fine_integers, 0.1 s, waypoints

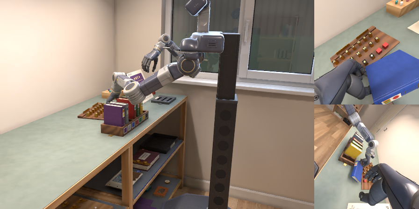R 386 -297 264, 14 0 -99, 46 88 7, 42, tips 15 18 124, 21 75 125, 4 75 125, -12 76 122, -28 78 109. L 540 -71 37, -34 -14 -93, -93 23 30, 17, tips 14 -25 124, 15 -70 125, 7 -43 74, -10 -40 66, -21 -39 60. Base. Camera -56 1622 590, 19 -94 -28, -98 -20 2
38558,-29726,26400,7252,29133,518,4182,1509,1827,12423,2098,7520,12522,402,7498,12522,-1243,7570,12176,-2757,7794,10947,53951,-7068,3716,17478,-21622,-1464,1688,1376,-2467,12417,1531,-6969,12539,666,-4340,7421,-1016,-4021,6605,-2148,-3891,5986,0,0,0

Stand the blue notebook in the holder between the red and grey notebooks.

38566,-29741,26393,7251,29133,504,4226,1523,1780,12426,2095,7527,12521,405,7492,12525,-1246,7555,12174,-2748,7760,10963,53782,-8433,3629,17417,-21657,-1449,1619,1510,-2436,12433,1553,-6911,12541,661,-4333,7423,-1034,-3973,6573,-2072,-3869,5936,17,-10,-3
